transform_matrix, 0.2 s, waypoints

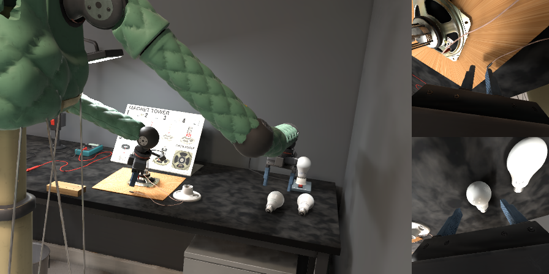R 655 -715 91, -24 6 -97, -22 -97 0, 88. L 556 -148 48, 13 31 -94, -92 -32 -23, 24. Base. Camera -1024 -777 659, 95 21 -23, 23 -97 8
right matrix: 0.944 -0.224 -0.244 0.655 -0.217 -0.975 0.056 -0.715 -0.250 0.000 -0.968 0.091; gripper: 0.088
left matrix: 0.373 -0.918 0.132 0.556 -0.897 -0.320 0.305 -0.148 -0.238 -0.232 -0.943 0.048; gripper: 0.024
base: 0.000 0.000 0.000

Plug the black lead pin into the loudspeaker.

right matrix: 0.944 -0.224 -0.243 0.655 -0.217 -0.975 0.056 -0.715 -0.250 0.000 -0.968 0.091
left matrix: 0.270 -0.960 0.077 0.552 -0.889 -0.218 0.404 -0.151 -0.371 -0.178 -0.912 0.048
